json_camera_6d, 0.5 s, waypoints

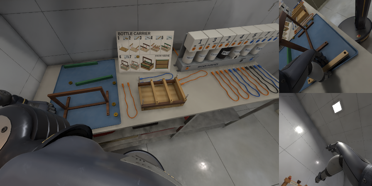R 136 -372 -63, 23 -79 57, -5 -60 -80, 96, tips 15 -12 123, 21 106 124, 4 106 125, -13 107 122, -28 104 102. L -564 146 654, -19 59 79, -97 2 -25, 32, tips 15 -23 125, 21 -70 125, 4 -70 126, -13 -71 122, -28 -73 109. Base. Head 25 55. Camera 643, 0 -57 -82
{"right": {"position": [0.136, -0.372, -0.063], "rotation": [-0.972, -0.157, 0.173, -0.046, -0.597, -0.801], "gripper": 0.096, "thumb": [0.015, -0.012, 0.123], "index": [0.021, 0.106, 0.124], "middle": [0.004, 0.106, 0.125], "ring": [-0.013, 0.107, 0.122], "little": [-0.028, 0.104, 0.102]}, "left": {"position": [-0.564, 0.146, 0.654], "rotation": [0.167, 0.808, -0.566, -0.968, 0.024, -0.251], "gripper": 0.032, "thumb": [0.015, -0.023, 0.125], "index": [0.021, -0.070, 0.125], "middle": [0.004, -0.070, 0.126], "ring": [-0.013, -0.071, 0.122], "little": [-0.028, -0.073, 0.109]}, "base": [0.000, 0.000, 0.000], "head": [0.429, 0.961]}

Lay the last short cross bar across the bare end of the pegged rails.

{"right": {"position": [0.137, -0.372, -0.063], "rotation": [-0.972, -0.158, 0.173, -0.046, -0.597, -0.801], "gripper": 0.096, "thumb": [0.015, -0.012, 0.123], "index": [0.021, 0.106, 0.124], "middle": [0.004, 0.106, 0.125], "ring": [-0.013, 0.107, 0.122], "little": [-0.028, 0.104, 0.102]}, "left": {"position": [-0.564, 0.146, 0.654], "rotation": [0.166, 0.808, -0.565, -0.968, 0.023, -0.251], "gripper": 0.014, "thumb": [0.015, -0.034, 0.125], "index": [0.021, -0.062, 0.125], "middle": [0.004, -0.060, 0.126], "ring": [-0.013, -0.061, 0.122], "little": [-0.028, -0.065, 0.109]}, "base": [0.000, 0.000, 0.000], "head": [0.431, 0.959]}
